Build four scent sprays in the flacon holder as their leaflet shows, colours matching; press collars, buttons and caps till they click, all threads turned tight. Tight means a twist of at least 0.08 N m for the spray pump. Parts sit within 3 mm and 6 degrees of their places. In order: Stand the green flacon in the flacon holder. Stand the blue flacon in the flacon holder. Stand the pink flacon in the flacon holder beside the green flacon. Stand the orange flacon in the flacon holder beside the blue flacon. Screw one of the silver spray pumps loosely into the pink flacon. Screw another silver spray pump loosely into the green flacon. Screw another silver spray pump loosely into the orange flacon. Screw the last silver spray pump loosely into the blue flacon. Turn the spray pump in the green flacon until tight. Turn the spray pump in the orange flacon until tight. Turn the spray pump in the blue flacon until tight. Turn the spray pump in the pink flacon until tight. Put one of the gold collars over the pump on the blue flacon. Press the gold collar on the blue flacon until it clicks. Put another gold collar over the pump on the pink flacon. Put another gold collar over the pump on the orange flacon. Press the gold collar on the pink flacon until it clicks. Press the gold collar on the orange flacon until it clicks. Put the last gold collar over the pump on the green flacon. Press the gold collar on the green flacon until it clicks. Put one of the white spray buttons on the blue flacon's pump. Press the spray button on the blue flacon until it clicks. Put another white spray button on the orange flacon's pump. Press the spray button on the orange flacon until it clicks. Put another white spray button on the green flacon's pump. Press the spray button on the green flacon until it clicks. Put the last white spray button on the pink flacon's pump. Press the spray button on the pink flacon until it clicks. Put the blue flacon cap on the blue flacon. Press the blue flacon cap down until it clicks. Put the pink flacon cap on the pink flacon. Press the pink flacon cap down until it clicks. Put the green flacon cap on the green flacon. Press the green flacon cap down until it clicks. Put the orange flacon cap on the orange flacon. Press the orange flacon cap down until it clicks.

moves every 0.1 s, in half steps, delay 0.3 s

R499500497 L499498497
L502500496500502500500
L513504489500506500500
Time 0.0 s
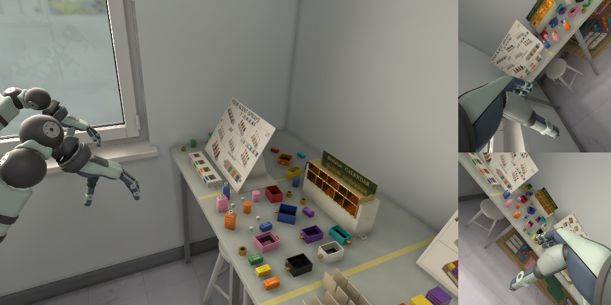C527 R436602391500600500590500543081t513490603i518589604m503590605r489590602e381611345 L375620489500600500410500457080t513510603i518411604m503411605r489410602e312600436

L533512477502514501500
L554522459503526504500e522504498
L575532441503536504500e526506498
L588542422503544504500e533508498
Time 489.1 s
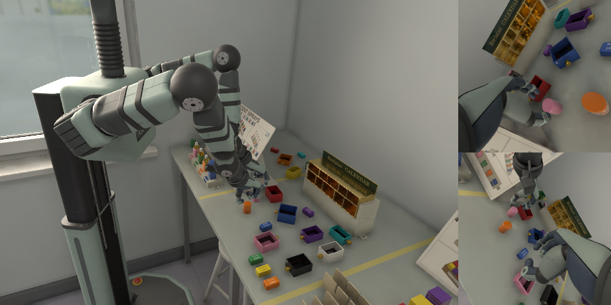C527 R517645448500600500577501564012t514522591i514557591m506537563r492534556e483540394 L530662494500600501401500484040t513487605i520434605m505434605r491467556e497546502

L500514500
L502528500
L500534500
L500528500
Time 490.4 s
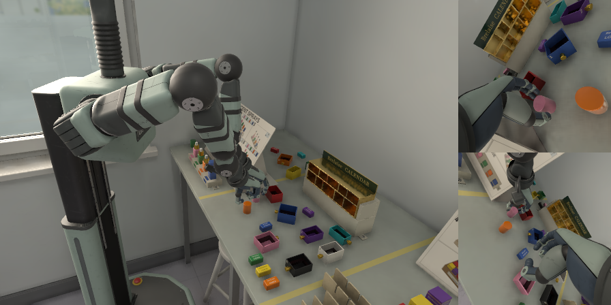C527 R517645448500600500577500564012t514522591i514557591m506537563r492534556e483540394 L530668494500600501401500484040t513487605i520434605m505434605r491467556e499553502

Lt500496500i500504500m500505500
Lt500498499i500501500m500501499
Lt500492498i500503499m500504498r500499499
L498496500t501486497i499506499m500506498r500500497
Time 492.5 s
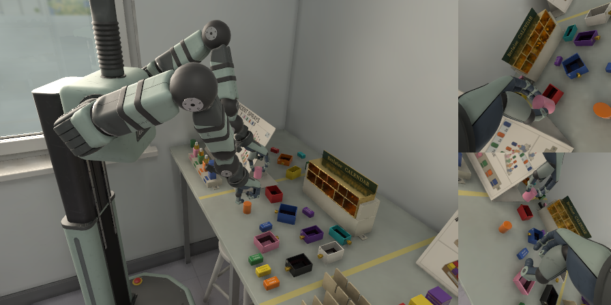C527 R517645448500600500577501564012t514522591i514557591m506537563r492534556e483540394 L530642494500600500401500484023t513478604i520442605m505443605r491464547e489529506

L493488526496518494500t501484495i499508498m500508497e493486524
L491484525496522494500t501487496m500507497e492484536
L491480523496526494500t500490497i499506498m500505498e491484547
L491474519494526494500e487482553
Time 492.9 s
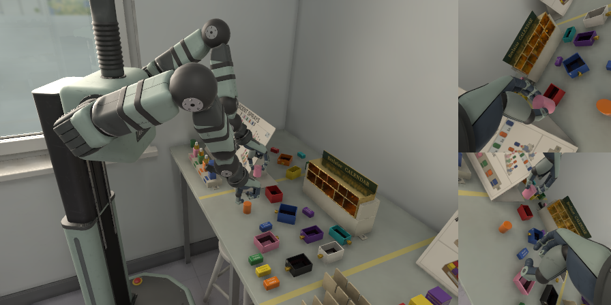C527 R517645448500600500577501564012t514522591i514557591m506537563r492534556e483540394 L530641498503600498400503492023t513478604i520442605m505442605r491464546e488526510

L491470515494528494500t501486496i499506498m500506498e485484559
L491468513494532494500t502484496i499507499m500507498e481484563
L491462511494536494500i499508498e477484563
L491452511492540494500e469482562
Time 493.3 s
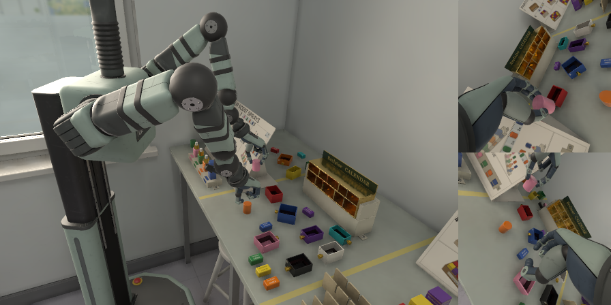C527 R517645448500600500577501564012t514522591i514557591m506537563r492534556e483540394 L528637502506600494401507510023t512478604i520442605m505443605r491464546e485522521

L490440509492546494500m499508497e463478554
L490434507490548495500e462476540
L490432507490546497500e465478526
L490438507492540498500e471482514
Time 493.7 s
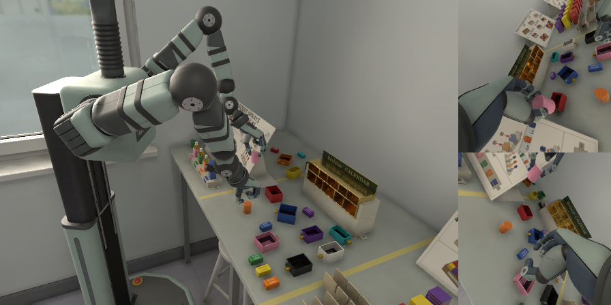C527 R517645448500600500577501564012t514522591i514557591m506537563r492534556e483540394 L527628504507599487407512535022t513478604i520442605m506443605r491464546e478518533

L490446505494532498500e478484507
L490456503496526498500e486488503
L492464502496520498500e490492501
L494476502496512500500e494498500
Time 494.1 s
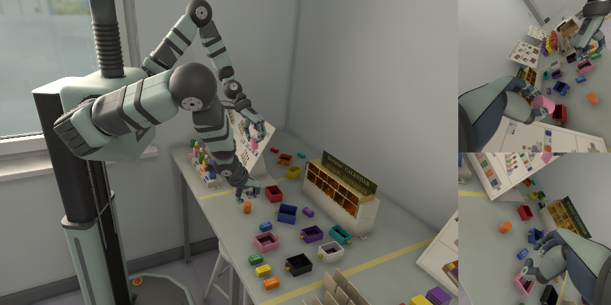C527 R517645448500600500577501564012t514522591i514557591m506537563r492534556e483540394 L525616505505598479421516559022t513478604i520442605m505443605r491464546e472514537

L496488502498506500500
hold
hold
hold
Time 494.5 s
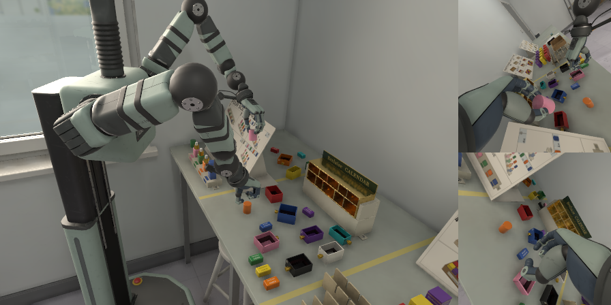C527 R517645448500600500577501564012t514522591i514557591m506537563r492534556e483540394 L524608506502597476431519570022t513478604i520442605m505443605r491464546e469512538

hold
L496498498
Lt500485496m500507498
L496498498
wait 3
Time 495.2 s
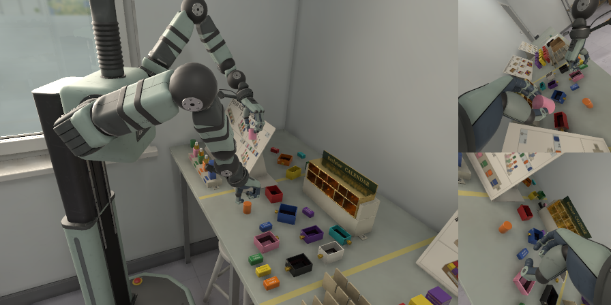C527 R517645448500600500577501564012t514522591i514557591m506537563r492534556e483540394 L524608506502597476431519570022t512478604i520442605m505443605r491464546e469512538

L496500500
L495504512502500500500
L492512534t501486496i499507498m501506498
L487520561504498498500e507514526
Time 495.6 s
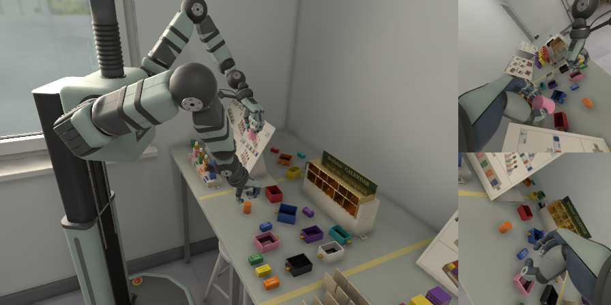C527 R517645448500600500577501564012t514522591i514557591m506537563r492534556e483540394 L524608506502597476431519570022t512478604i520442605m505443605r491464546e469512538

L478530583506498496500e508518534
L465540602510500495500e504524544
L450550617512500497500t502485495i499508498m499507497e503530552
L433556626512500499500e501534556
